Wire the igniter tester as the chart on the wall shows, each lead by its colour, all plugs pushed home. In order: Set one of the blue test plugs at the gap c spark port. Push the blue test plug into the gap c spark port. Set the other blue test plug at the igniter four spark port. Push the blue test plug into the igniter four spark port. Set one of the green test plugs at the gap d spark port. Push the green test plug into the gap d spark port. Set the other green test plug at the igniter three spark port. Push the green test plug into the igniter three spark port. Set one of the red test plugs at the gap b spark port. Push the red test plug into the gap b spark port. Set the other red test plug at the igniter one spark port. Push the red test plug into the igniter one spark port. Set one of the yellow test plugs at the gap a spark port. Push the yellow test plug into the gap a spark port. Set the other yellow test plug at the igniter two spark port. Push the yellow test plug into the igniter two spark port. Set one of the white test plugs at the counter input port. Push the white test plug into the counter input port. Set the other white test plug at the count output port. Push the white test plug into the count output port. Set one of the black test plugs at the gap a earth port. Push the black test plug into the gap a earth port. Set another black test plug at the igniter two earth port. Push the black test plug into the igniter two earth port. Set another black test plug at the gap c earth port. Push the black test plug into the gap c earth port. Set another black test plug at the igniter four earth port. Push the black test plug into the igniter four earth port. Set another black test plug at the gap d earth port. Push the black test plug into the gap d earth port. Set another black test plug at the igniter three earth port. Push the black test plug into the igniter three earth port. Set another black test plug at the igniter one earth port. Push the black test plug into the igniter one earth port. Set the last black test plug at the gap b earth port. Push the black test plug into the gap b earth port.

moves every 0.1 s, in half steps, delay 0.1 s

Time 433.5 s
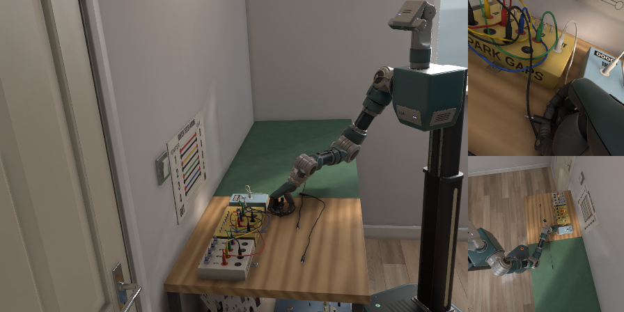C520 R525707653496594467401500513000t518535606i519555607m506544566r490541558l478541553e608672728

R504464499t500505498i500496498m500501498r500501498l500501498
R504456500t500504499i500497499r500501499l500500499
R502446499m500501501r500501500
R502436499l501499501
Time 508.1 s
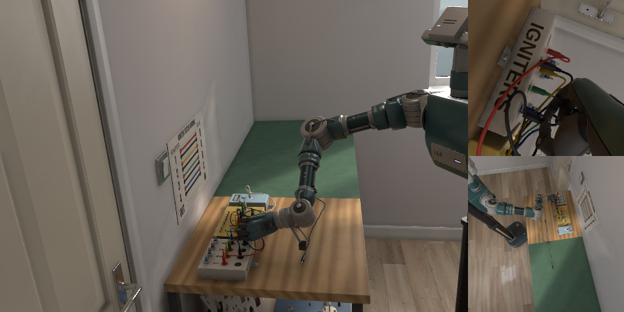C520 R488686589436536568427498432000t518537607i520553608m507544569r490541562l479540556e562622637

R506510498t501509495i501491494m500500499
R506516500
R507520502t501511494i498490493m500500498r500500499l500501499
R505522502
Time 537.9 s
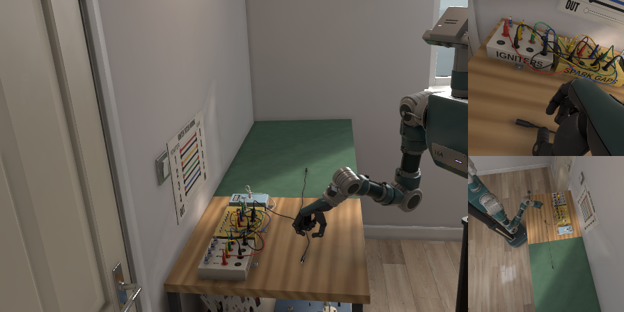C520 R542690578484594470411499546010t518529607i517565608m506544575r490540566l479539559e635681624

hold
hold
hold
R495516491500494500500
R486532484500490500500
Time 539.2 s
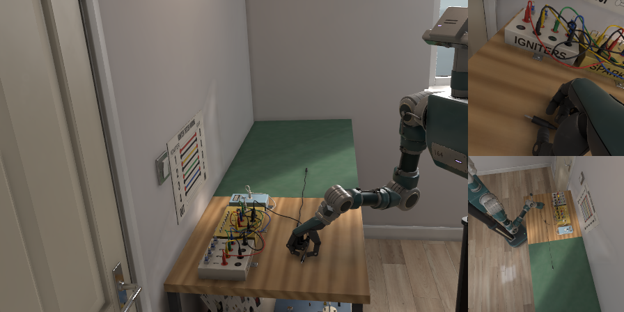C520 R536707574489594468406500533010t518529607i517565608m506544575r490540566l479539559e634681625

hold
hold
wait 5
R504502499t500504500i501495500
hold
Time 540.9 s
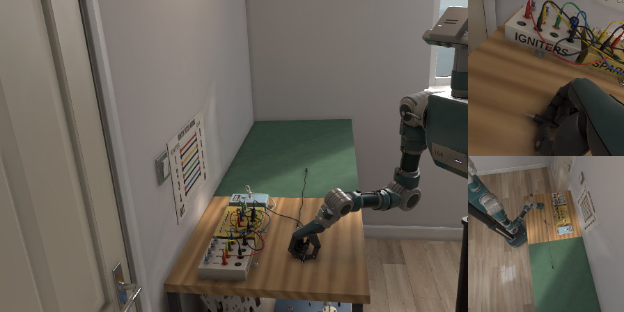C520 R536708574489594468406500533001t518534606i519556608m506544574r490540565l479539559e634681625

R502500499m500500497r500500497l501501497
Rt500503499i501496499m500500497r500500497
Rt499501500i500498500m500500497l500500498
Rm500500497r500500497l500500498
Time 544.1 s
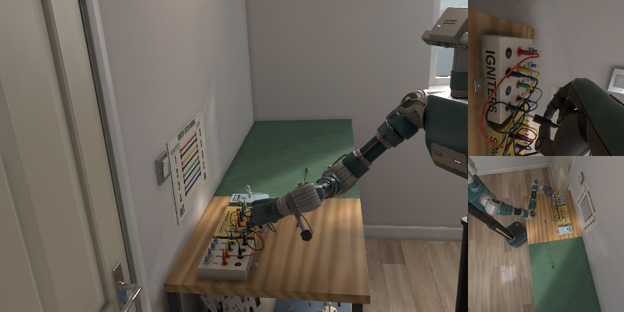C520 R498672578475552582404499472000t518534606i519555608m507544565r490542557l478542553e575655615

R448514509531484514500t501505498i501495498
R452520507526486514500t500506497i501495497m500501498
R466532506519490510500i501494497l500500499
R482534503511494507500t500507496r500500499
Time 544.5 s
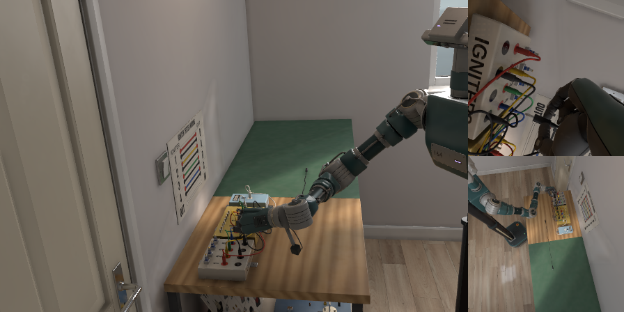C520 R488675580465534587407497463000t518535606i519555607m507545563r490543557l478542552e574654614

R496530500503496503500t501505498i501496498
R501520497t501502499i501498499
Rm500499501r500500501l500500501
Ri500497499
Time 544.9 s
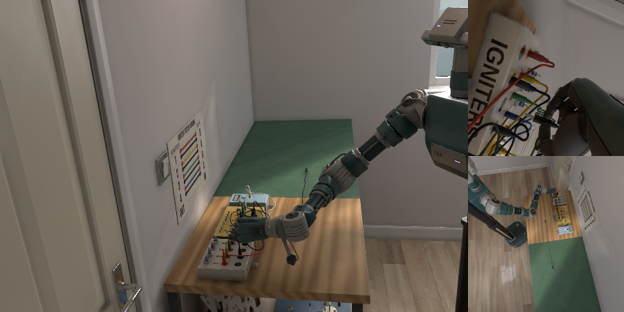C520 R486680580462531587408497461001t518535606i519556608m507545563r490543556l478542551e575655614

R504498499t499503499i500496498m500499502
hold
hold
hold
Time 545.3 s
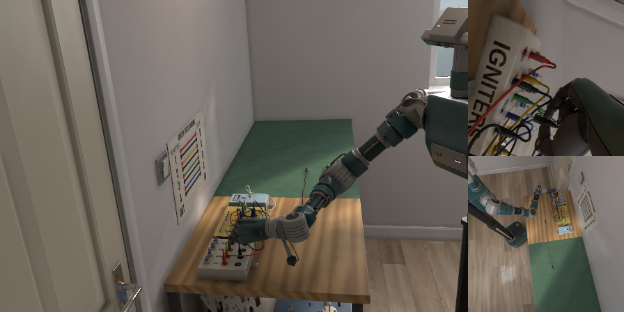C520 R486680580462531587408497461000t517535606i519555608m507544565r490543557l478542552e575655614

hold
R503510501497500497500
R503524501494500496500
R504528500494500496500
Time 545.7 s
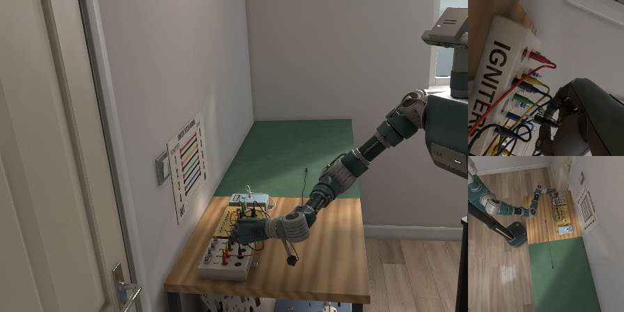C520 R486682580463533587408497461000t517535606i519555608m507544565r490543557l478542552e575655614

R504524499497500499500
R502520499e498498494
R502516499
R502510499t501504498i501495498r500500501l501499501
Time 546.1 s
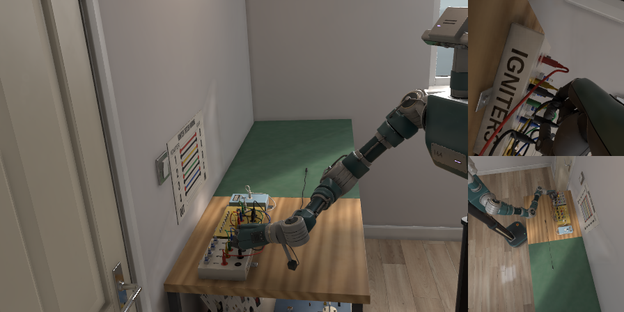C520 R486687580463535586408498462000t517535606i519555608m507544565r490543557l478542552e576656613

R504508499i501496498
R504504499l501500500
Ri501496498
Rt501505498i501495498m500500499r500500499
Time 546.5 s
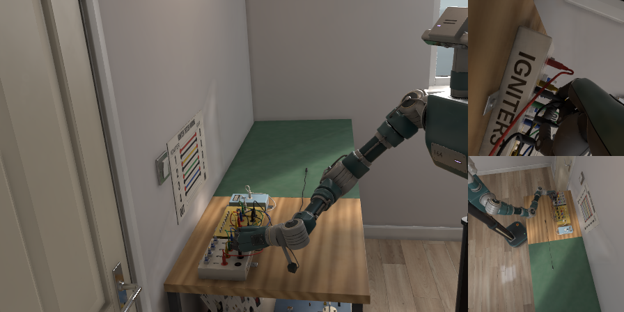C520 R486688580463535586408497462000t517535606i519555608m507544565r490542558l478541552e576656613

Rt501506498i501494497l500500499
Rt501507497i501493496m500501498r500501498
R502496499t501508497i501492496
R502492499t501508496
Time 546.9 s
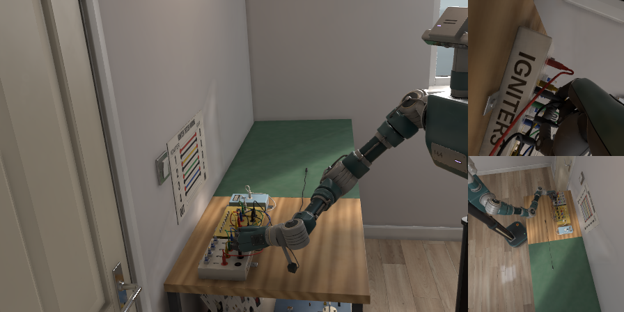C520 R486688580463535586408498462000t517535606i519555608m507545563r490543556l478541552e576656613

R501490497l500501499
R500494496t501506497i501494497
R500498496t501504498i501496498
R501502497m500500501r500499501l501499501
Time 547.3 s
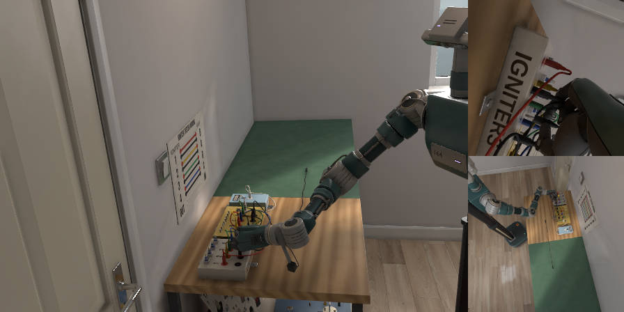C520 R486688580463535586408498462000t517535606i519555608m507545563r490543556l478542551e576656612

R504504499
R504506499
hold
hold
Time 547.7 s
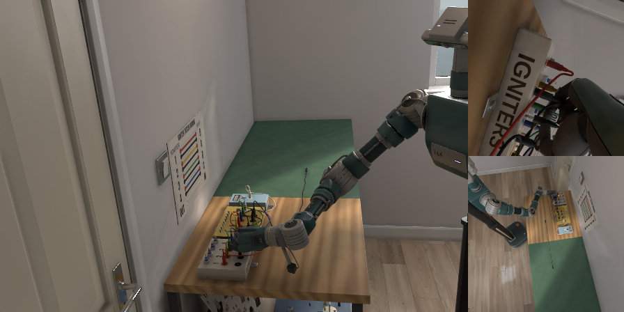C520 R486689580463535586408498461000t517535606i519555608m507545564r490542557l478541552e576656612

Rm500499501r500500501l500500501
hold
Rt501505498i501495497
Rt501508497i501492496
Rt501509496i501491495m500500499r500500499l500500499
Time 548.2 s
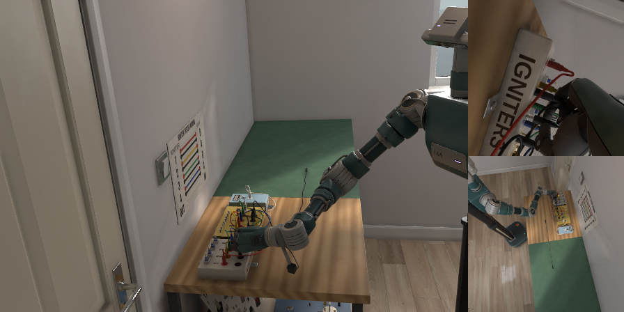C520 R486689580463535586408498462000t518535606i519555608m507544565r490542558l478541553e576656612

R504504499r500501498
R504506499t501510495m500501498l500501499
R504508499i502490494
R504510499t502512494i503489493
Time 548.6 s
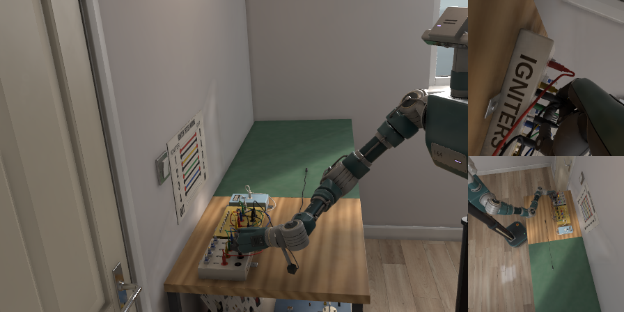C520 R486689580463535586408497462000t517535606i519555608m507545564r490543556l478542552e576656612

R504512499t502514493i503487492
R506512498t503516491i503485490l501500499
Rt504517490i504484489
Rt504519489i504482488
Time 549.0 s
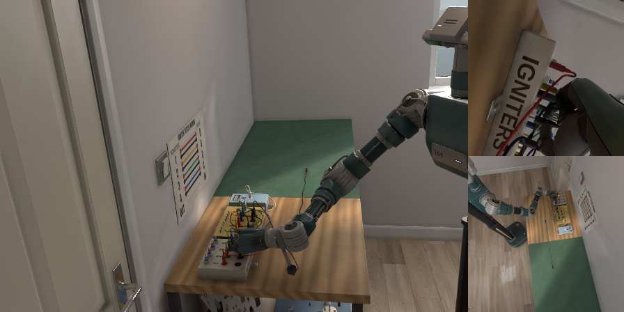C520 R486690580463535586408497462000t516535606i519555608m507546563r490543556l478542551e576656611

hold
hold
Ri504482487
hold
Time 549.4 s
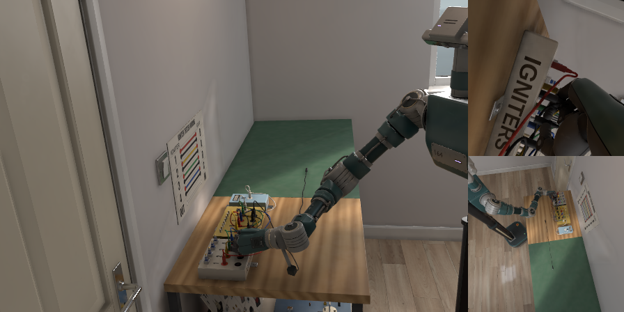C520 R486690580463535586408497462000t516535606i519554609m507546563r490543556l478542551e576656611

hold
R504500499t503518490i503484489l500500501
R504494499t502510495i502493494m499498504r500498504
Rt501501499i500503498m499498507r500496506l501498505
R504492499t500498500i499506499m499500507r500498505l501497508
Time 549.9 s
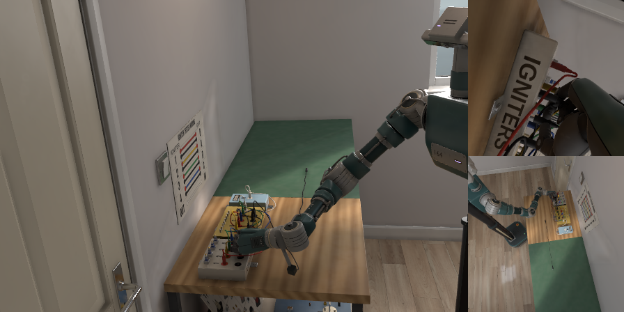C520 R486690580463535586408498462000t517535606i520555608m506544567r490541559l478541552e576656612

R504488500t500497500i498507500m500500508
R503482503500500500500m500500505r500500502
R503480503i499502500r500500502
R503480503497500499500i500499500r500500502
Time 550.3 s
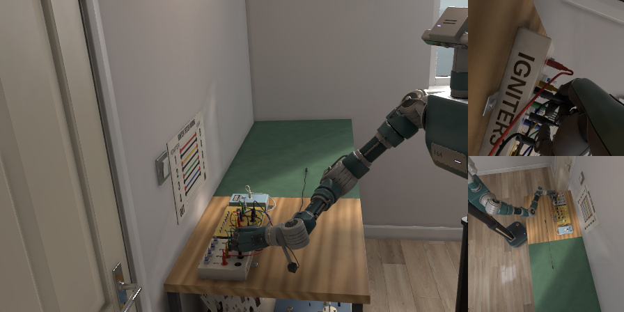C520 R486687580463536586408498461005t517533606i518562608m506544575r490540564l479539559e576656613

Ri500499500r500500502
R503494501r500500502
Rt500501500
Rt500505500i500495500
hold
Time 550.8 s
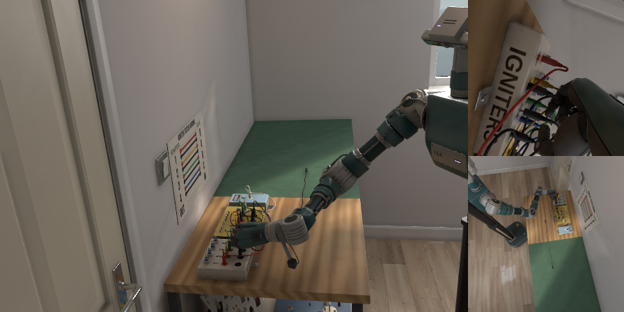C520 R486686581463537586408498461001t517535606i518559608m506544574r490540566l479539559e576656614

Ri501495500
Ri501495500
Rt500501500i501495500
Rt500499500i500500499
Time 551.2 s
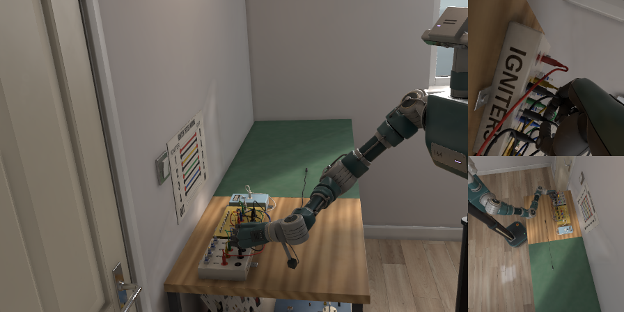C520 R486686581463537586408498461000t517537607i519555609m506544574r490540566l479539559e576656614

Rt501505497i501493496m500500498r500500499l500500499
Rt502513492i503486491m500500497r500500497l500500498
Rt503518488i504482488m500500497l501500497
Rm500500497r500500497
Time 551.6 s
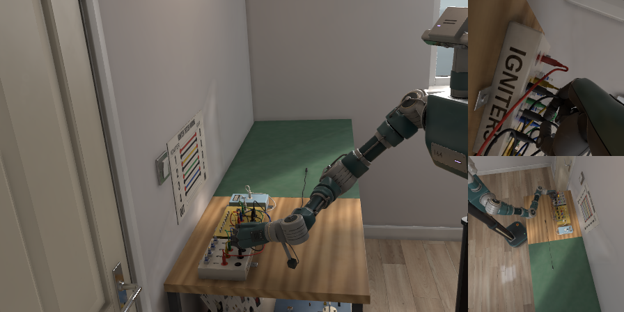C520 R486686581463537586408498462000t518538605i519552607m506544571r490540563l479539557e576656614

Rt502517490m500500497r500500497l501501497
Rm500500497
Rm500500497r500500497l500500498
Rt502513493i503487493m500500497r500500497l500500498
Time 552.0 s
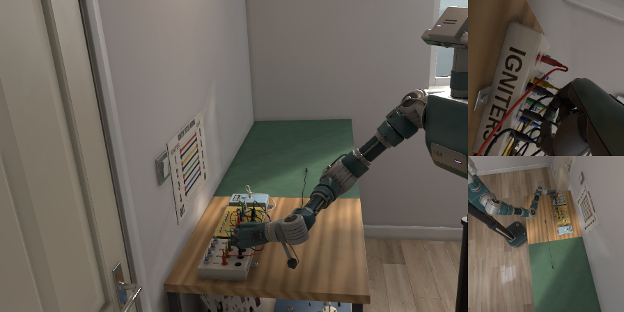C520 R486686581463537586408498462000t517538605i519552607m506544568r491540560l479540554e576656614

Rt501508496i502491496m500500497l500500498
Rt501507496i501493496m500500499
R502498499t501503498i501499498m500500502r500500502l500500502
Rt500498500i499506500m500500505r499501505l500499503
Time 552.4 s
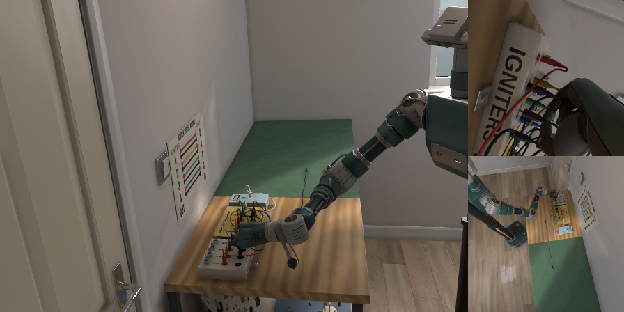C520 R486686581463537586408498461000t518537606i519554607m506544567r491540559l479540554e576656614

R503498497t500496500i499508500m500500504r499500505l500499506
R505500496t500503499i500496499m500500506r500500505
Rt501507497i502490497m500500501r500500501l500501501
Rt501512495i502486494m500500498r500501498l501501498
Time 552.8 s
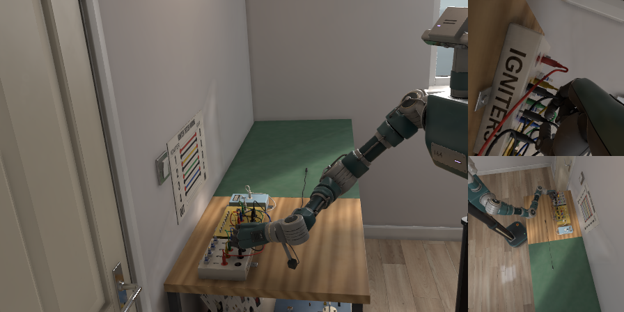C520 R487686580463537586408498461000t518538605i519554607m506544572r490540564l479539558e576656614

Rr500500497
Rt501509496i500491495m500500497r500500497l501501498
Rt501510495i497490493m500500497r500500497l500500498
Rt501512494i497488492m500500497l500500498
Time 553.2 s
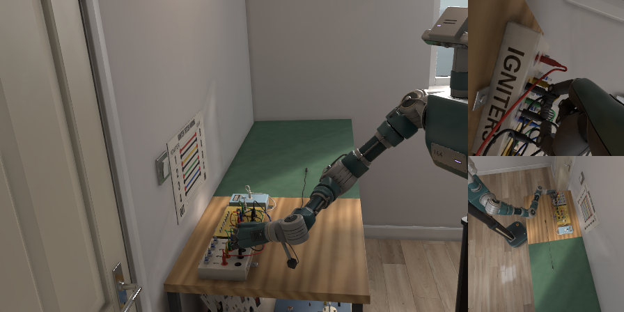C520 R486686580463537586408498462000t517539605i520553608m506544567r490540560l479540555e576656614

Rt502513492i500486490m500500497r500501497l500500498
Rt503510495i502489493m500500497l500501498
R502502499t502508496i501491495m500500497r500501497l500501498
R502506499m500501498l500501498
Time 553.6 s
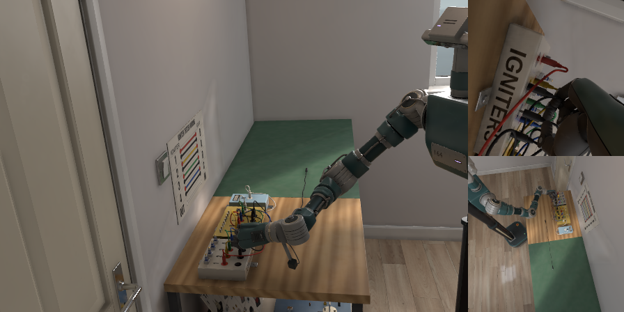C520 R486686580463536586408498462000t516539605i520553608m506544564r490541557l478541552e576656614

R504510499t503509496i502490494r499501498
R504514500t503511494i501488492m500501499l500501499
R504518500t504513493i502486491r500502499
R505522502t504515492i503485490
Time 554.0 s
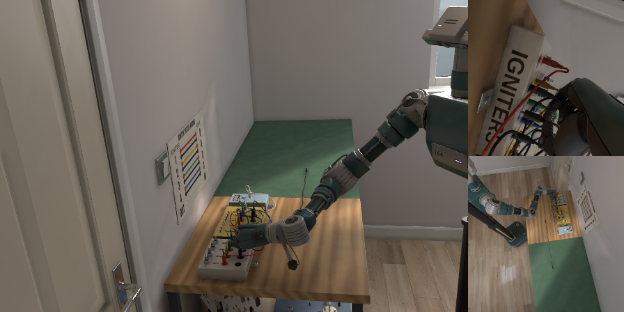C520 R487687580463536585408497461000t515539605i519553608m506545563r490542556l478542551e576656613

R505524502t505516490i503483488r500501500
R505528502t506517490
R505530502t506517490
R507528502
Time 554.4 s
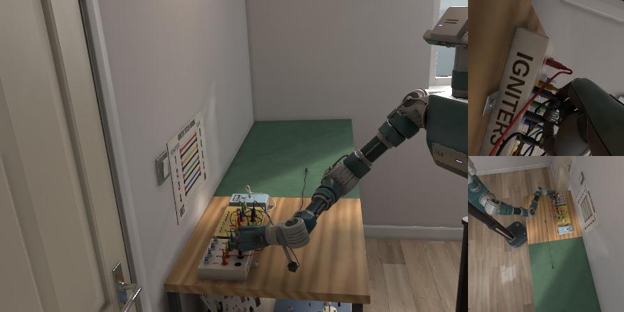C520 R486688580463536585408496462000t514539605i519553608m506545562r490543556l478542551e576656613

R509530501
hold
hold
R507522502t506514491i504485489m500500501r500500501
R505514502t504505497i501495495m500499505r500499502l500500502
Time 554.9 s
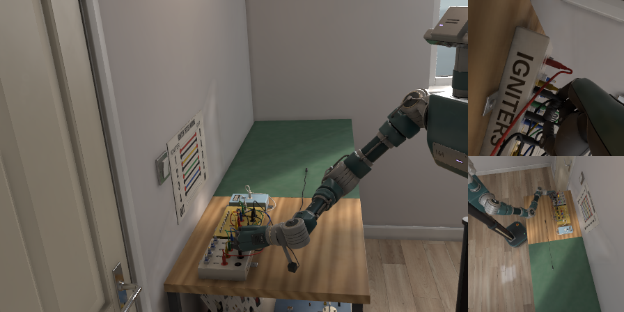C520 R486688580463537585408496462000t514539605i519554608m506545563r490543556l478542551e576656613

R505506502t504495501i500506499m500497507r500499505l501497505
R504500500t504490503i499511500m500499510r500498506l501497507
R508490493t503489504i498511501r500499504
R511474485t501492501i499507501m500501504l500500504
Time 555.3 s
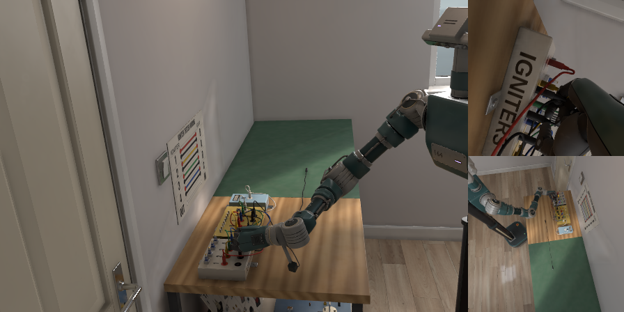C520 R487688580464537586408498461007t518531607i518563608m506543573r490541562l479539558e576657613

R516458475t500498499i500502500r500500502
R517448470i500499500m500500501
R520434469492504496500r500500502e483484489
R527426475482510492500r500500502
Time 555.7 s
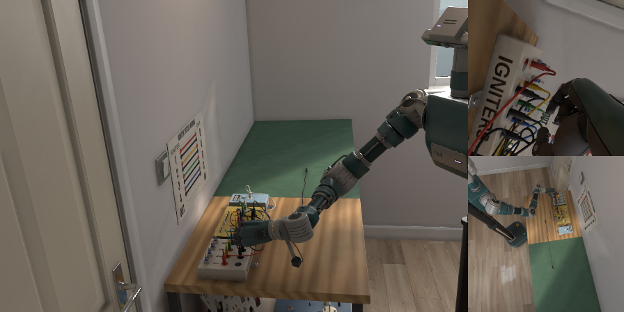C520 R490679574464539585407498462010t518529606i518565608m507543574r490541564l478539560e575655612

R539432502474512488500
R552452532472514487500r500499501
R557472556468516488500r500499501
R554484559466516489500
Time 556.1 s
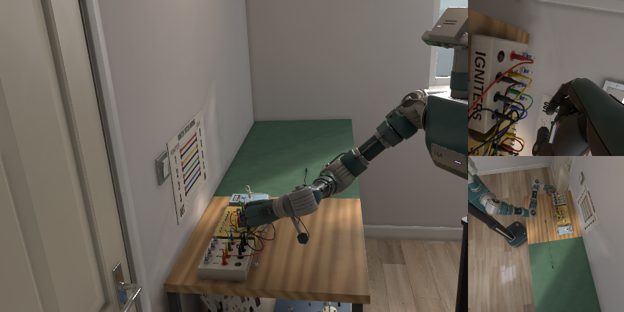C520 R501668580477561576404499473010t518529606i518565608m507543574r490540566l478539560e576655618

R548492559466516489500
R544496556467516491500
R544498556467516491500
R544500554467516493500e535510553
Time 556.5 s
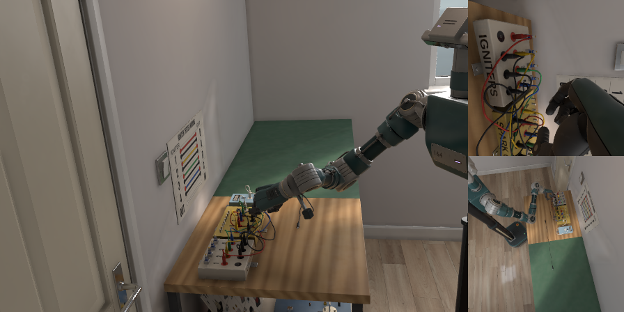C520 R511668592489579560401499483010t518529606i518564608m507543574r490540566l478539560e582659629

R541502553466516494500
R539504554466516495500
R539508554466516495500
R540510551467516497500
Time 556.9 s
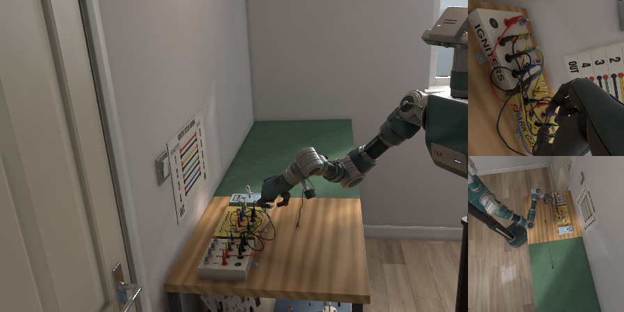C520 R518670601496591542400499493010t518529606i518564608m507543574r490540566l478539560e592662640

R539510552465516498500
R539512552466516500500
R539514554466516500500
R540518551466514500500
